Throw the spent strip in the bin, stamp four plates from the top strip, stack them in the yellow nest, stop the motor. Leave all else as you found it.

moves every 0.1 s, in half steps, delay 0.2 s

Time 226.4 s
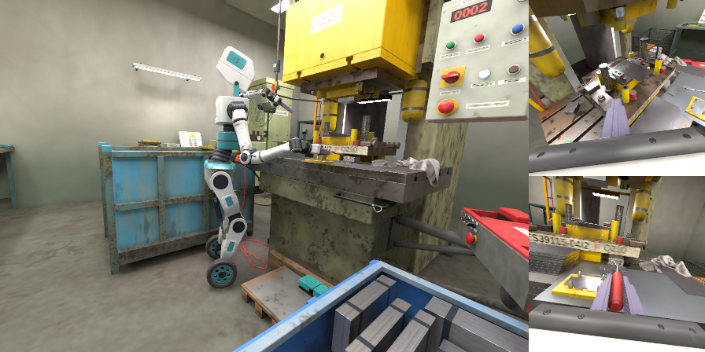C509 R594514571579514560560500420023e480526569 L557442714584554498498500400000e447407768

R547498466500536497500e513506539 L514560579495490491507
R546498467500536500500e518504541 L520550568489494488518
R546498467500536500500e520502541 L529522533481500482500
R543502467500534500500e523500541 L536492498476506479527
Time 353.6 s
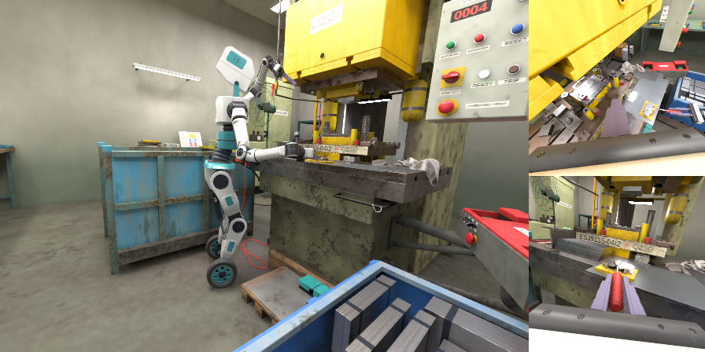C509 R568519564552514584585500448023e475520554 L552401659576562481475500403000e479400731

R503508500
R504506502
R501506501
hold
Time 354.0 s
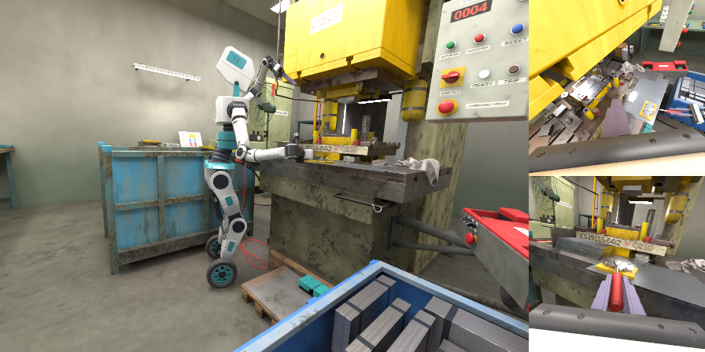C509 R568521563552514584585500448023e476520554 L552401659576562481475500403000e479400731

hold
hold
hold
hold
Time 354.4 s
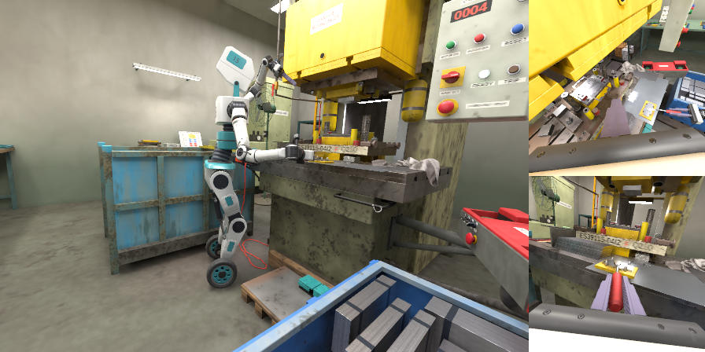C509 R568521563552513584585500448023e476520554 L552401659576562481475500403000e479400731

hold
hold
hold
hold
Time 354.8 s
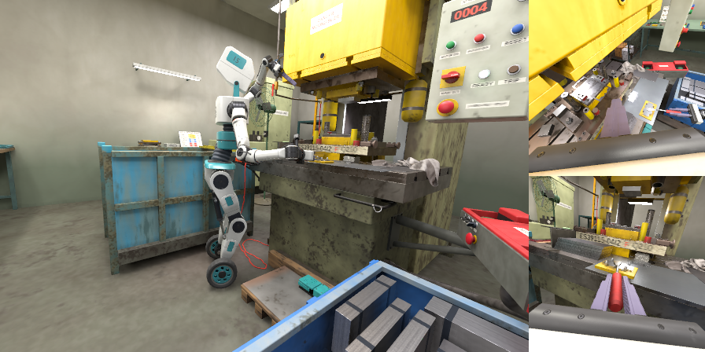C509 R568521563552512584585500448023e476520554 L552401659576562481475500403000e479400731

hold
hold
hold
hold
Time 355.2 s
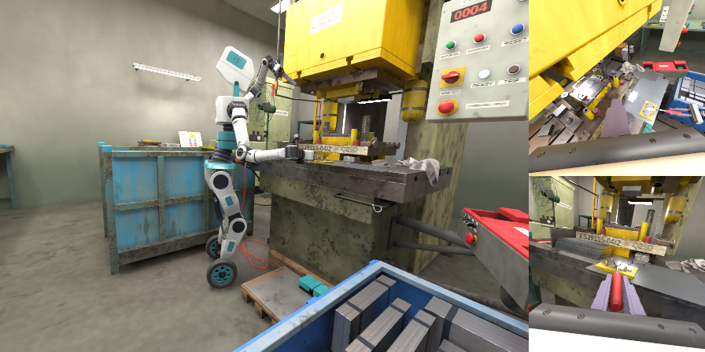C509 R568521563552513584585500447023e476520554 L552401659576562481475500403000e479400731

hold
hold
hold
hold
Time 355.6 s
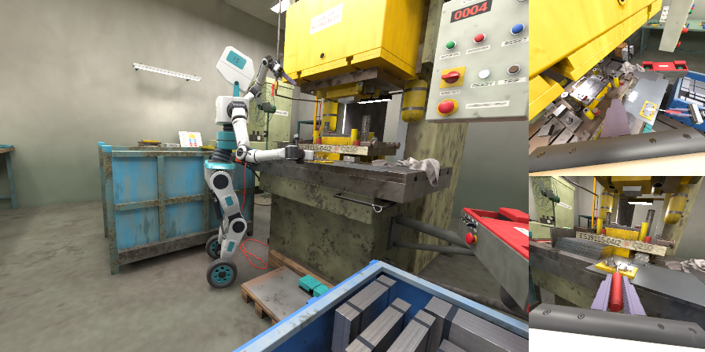C509 R568521563552513584585500448023e476520554 L552401659576562481475500403000e479400731

hold
hold
hold
hold
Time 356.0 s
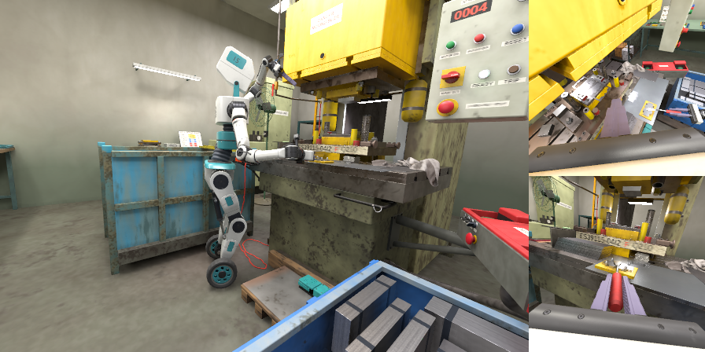C509 R568521563552513584585500448023e476520554 L552401659576562481475500403000e479400731

hold
hold
hold
hold
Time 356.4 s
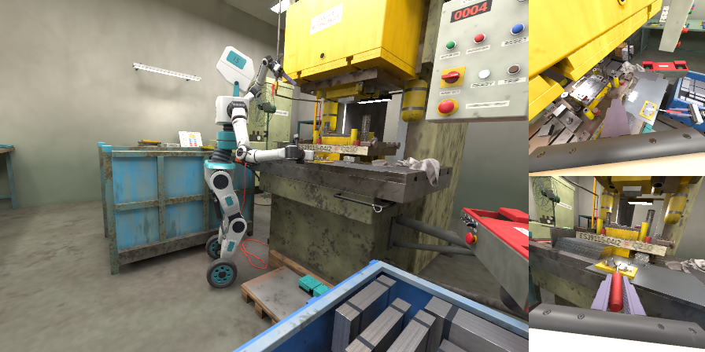C509 R568521563552513584585500448023e476520554 L552401659576562481475500403000e479400731

hold
R512500519 L502516523500498500500
R523500538e513510521 L503534545500494497500
R530500548e516512526 L508550568499492496500
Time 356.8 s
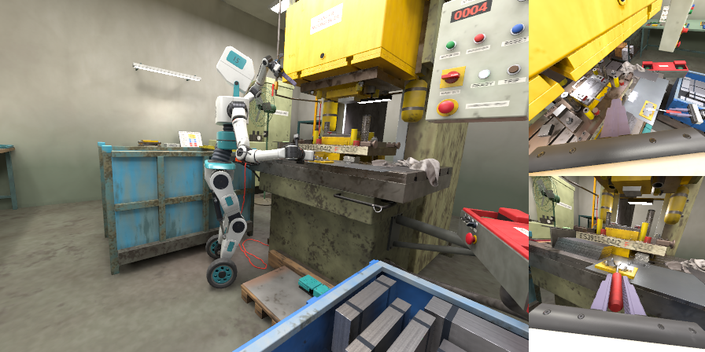C509 R568521563552513584585500448023e476520554 L552401659576562481475500403000e479400731

R531498550e514510525 L509558578500492497500
R529494547e513508523 L508564584500490497500
R527484543 L507564585500490497500
R528462528501506499500 L507564585500490497500
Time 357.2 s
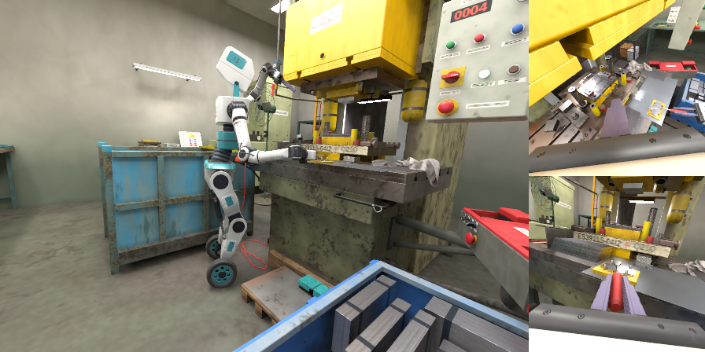C509 R574521572552513585585500448023e479522559 L553410672579559485480501402000e478406744

R532446512501514499500 L507564585500490497500
R540462491500524500500 L505564584500490497500
R548486476500532500500 L507562583500490497500
R550498469501536499500 L508564584500490497500e460544555
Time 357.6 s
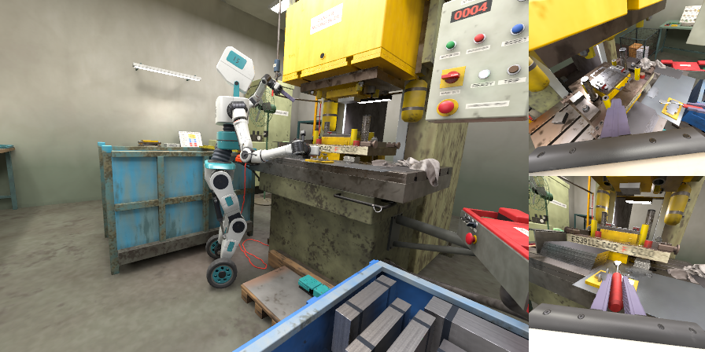C509 R580514578556513582583500443023e481523562 L555425690582557491488501401000e474417760

R548498467501536499500 L507564585499490496500
R548498467501536499500e501512531 L505562584499490496500
R548498467500536500500e505510533 L505564584500490497500
R549500464500536500500e505510533 L507564585500490497500
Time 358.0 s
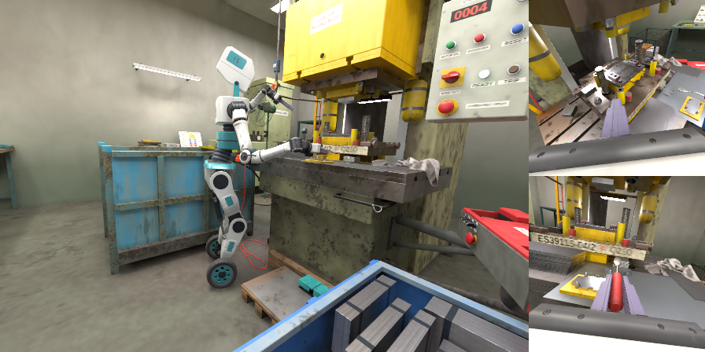C509 R591513572575513565566500425023e480525567 L557438709584554496495501400000e465428773

R547498466501536499500e508508533 L507562585500490497500
R546498467501536499500e511506536 L507562583500490497500
R546498467500536500500e514504536 L506558575500490497500
R546498467500536500500e521502538 L504546561500492497500
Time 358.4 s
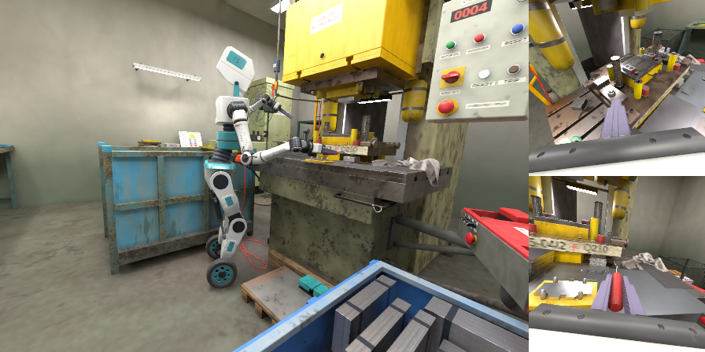C509 R602513565589513543543500410023e481527574 L558452727585552502503500400000e455439781

R544504466500534500500e523500541 L502532544500494497500
R541520474500528500500 L500518524
R539540481500524500500
R532550488500518500500
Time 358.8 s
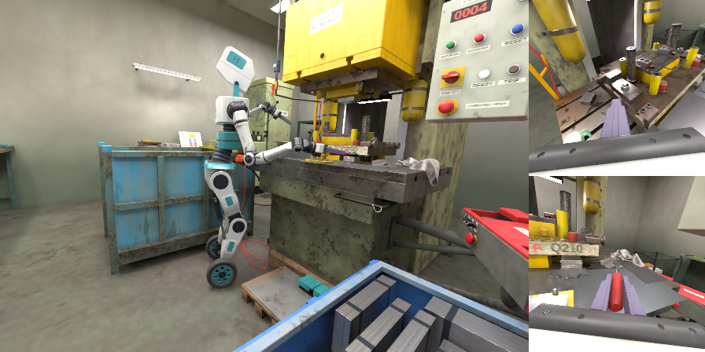C509 R612513558598513518518500402023e485528582 L559462741586550507508500400000e447446785

R524550494500510500500
R511540498500504500500
R504528499500502500500
R500516500
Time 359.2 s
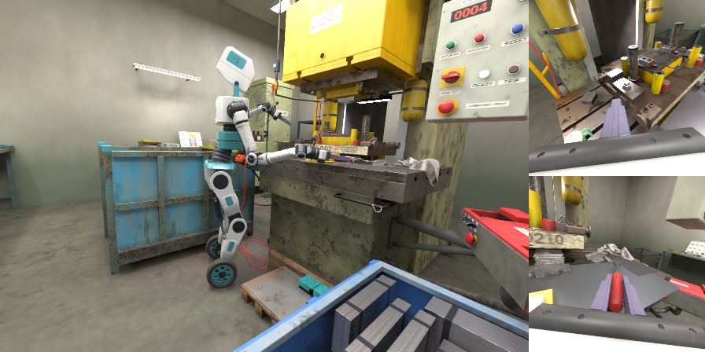C509 R619522554599513504504500400023e488527588 L559463742586550508509500400000e446446785

R500504500500500500522
hold
hold
hold
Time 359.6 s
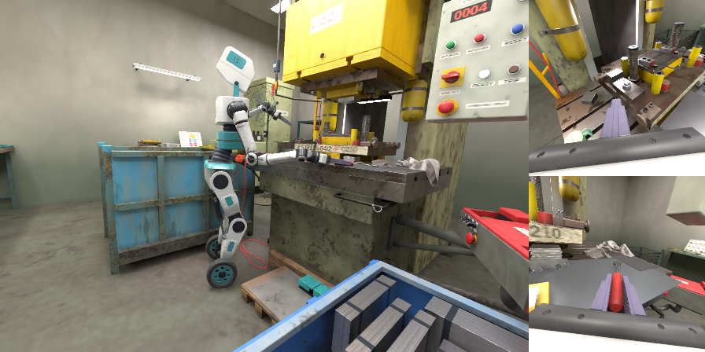C509 R619526554599514504504500400023e487527587 L559463742586550508509500400000e446446785

hold
hold
hold
hold
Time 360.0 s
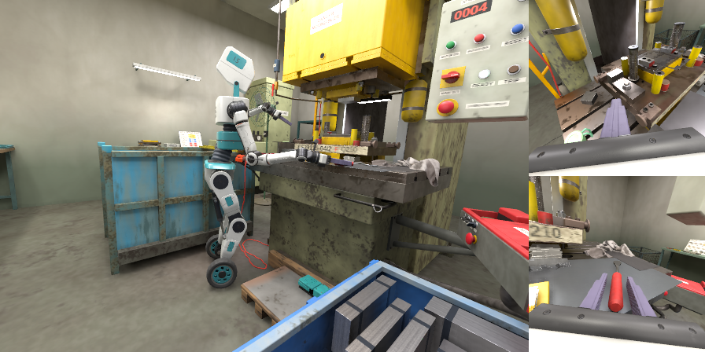C509 R619526554599514504504500400045e487527587 L559463742586550508509500400000e446446785

R499496501
R489474499
R479450500499498499497
R477432510497492500500e499500499
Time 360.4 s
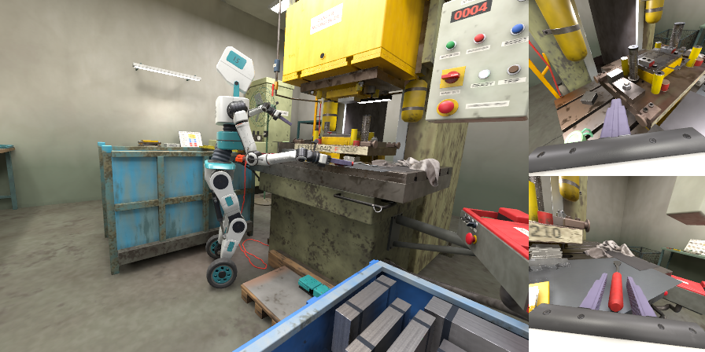C509 R619526554599514504504500400045e487527587 L559463742586550508509500400000e446446785

R481422520496484501500e509496484
R494432529491474502496e518488460
R509450537489468502491
R515458540487466501500
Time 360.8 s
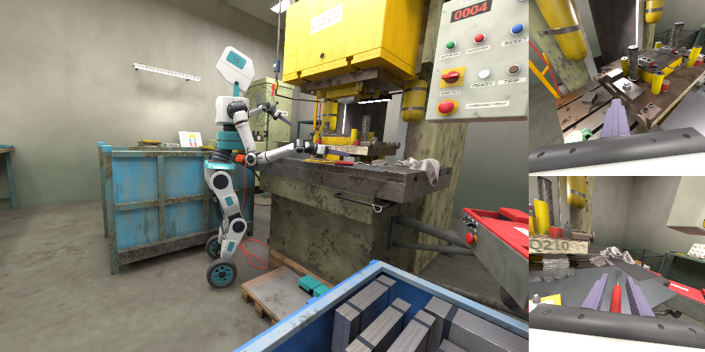C509 R615512556599514509509498400042e487527586 L559463742586550508509500400000e446446785

R513460542487464501495
R512460543489464502500
R512458543489466502494
R507456553488468505500
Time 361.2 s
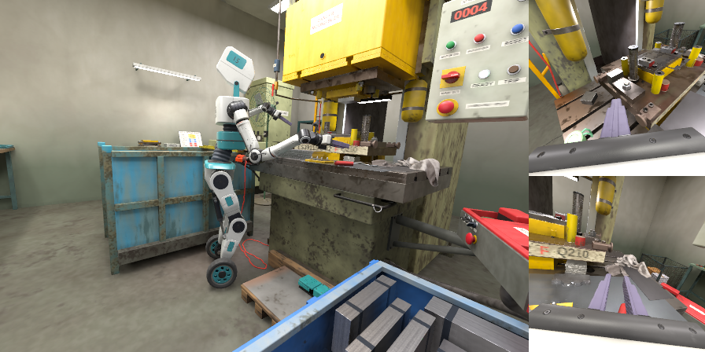C509 R617503565593517532534490406028e493522575 L559463742586550508509500400000e446446785

R499452565490470509493e547458477
R489452577489476515500e542464489
R481454587490486519495e533474500
R473460589495498521500e525484510
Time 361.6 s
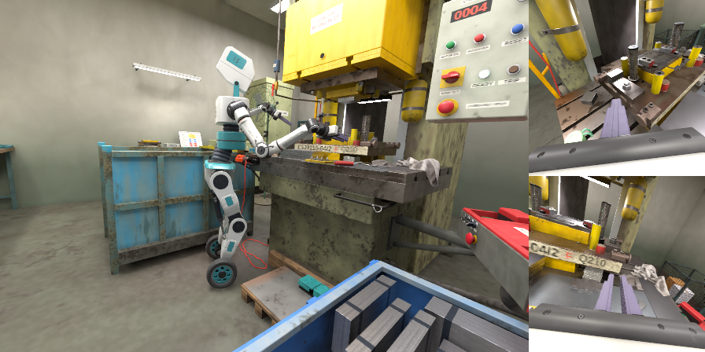C509 R619493577582524552556484419015e503513567 L559463742586550508509500400000e446446785

R467466589496506522500e522488518
R464468589496510522500e526488525
R463470587497512524490e532482530
R463474587497514524500e538478536
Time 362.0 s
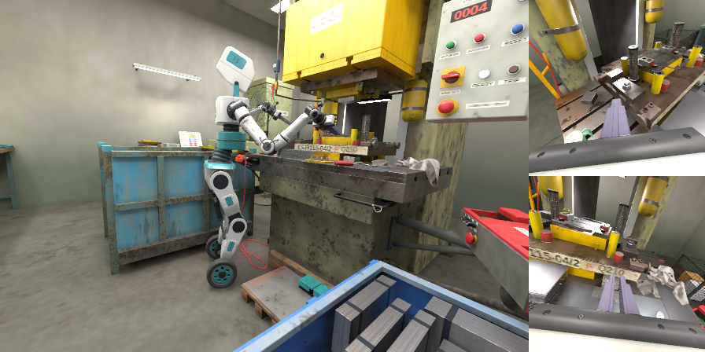C509 R613484596575540553561489421010e509509568 L559463742586550508509500400000e446446785

R465474580497514521500e537468526
R471478564498510518500e532466506
R478486544499508514500e524468494
R489494523e513482494
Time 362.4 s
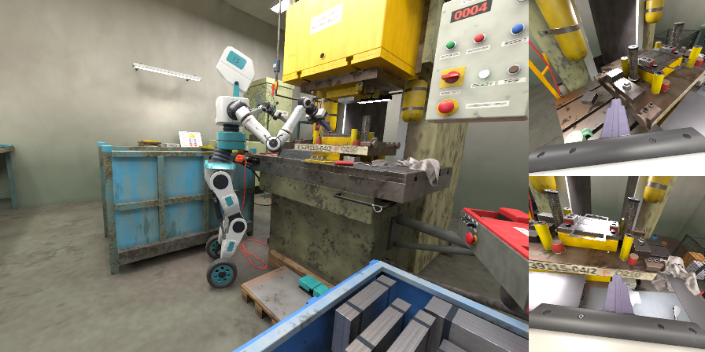C509 R605478615572554544553497415000e516505575 L559463742586550508509500400000e446446785

hold
hold
hold
hold
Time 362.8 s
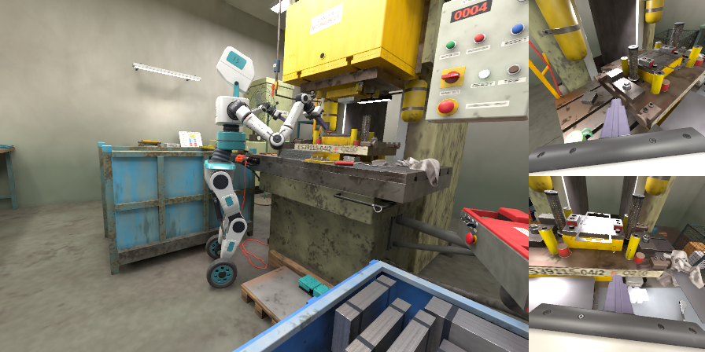C509 R602476621571558540550499413000e520500574 L559463742586550508509500400000e446446785

hold
hold
hold
hold
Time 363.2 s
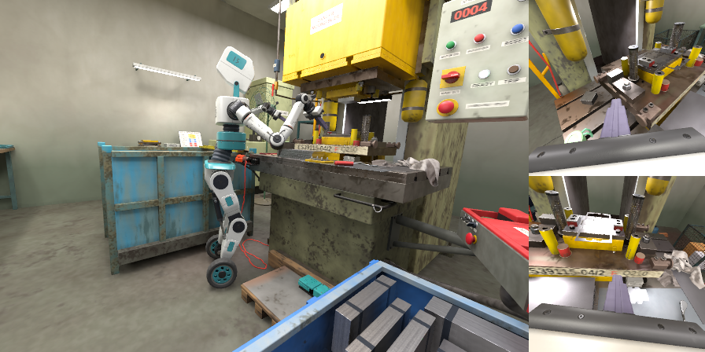C509 R602476621570558541550500414000e519500574 L559463742586550508509500400000e446446785

B499500503
B496500514
B491500531
R498498504 L497498503 B487499547
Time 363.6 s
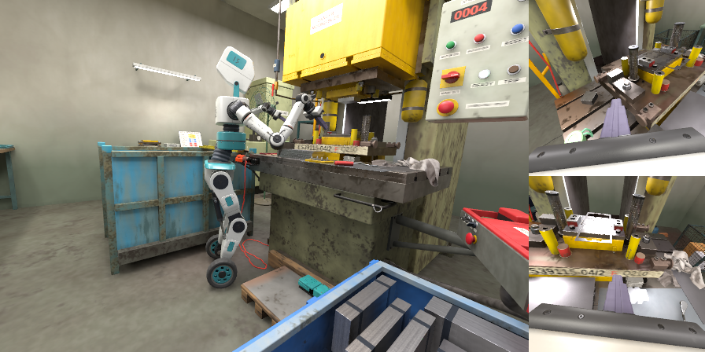C509 R602476621570558541551500414000e520500574 L559463742586550508509500400000e446446785

L496498504 B483499558
B482499564
B482499563
R500500500 B484499556
